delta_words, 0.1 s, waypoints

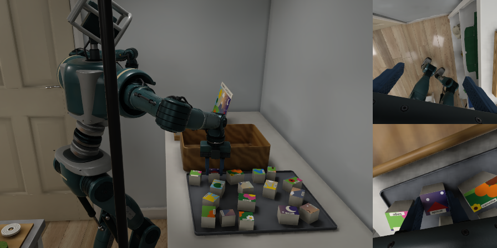R 114 589 1038, 0 100 0, 100 0 -5, 41. L -291 439 1650, 0 100 -1, 94 0 -35, 110. Base. Camera 630, 0 35 94, 100 -1 0

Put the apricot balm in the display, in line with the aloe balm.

R up 28 close 2 B500500500
